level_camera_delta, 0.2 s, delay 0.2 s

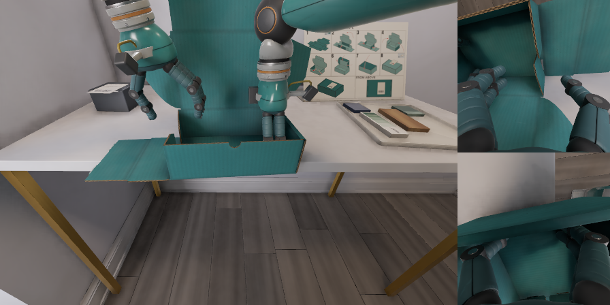R 94 222 357, 7 100 -2, -6 -2 -100, 72, tips 0 -45 145, 12 43 146, -12 46 147. L -112 138 356, 18 97 16, -98 15 15, 90, tips 0 54 145, 12 -53 146, -12 -53 147. Base. Head 0 34. Camera 241, 0 56 83, 100 0 0

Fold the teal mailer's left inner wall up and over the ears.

R500516502503501498485t500499500i500501500m500481500 L488486488508532496501t500500500i500500500m500500500 E500500
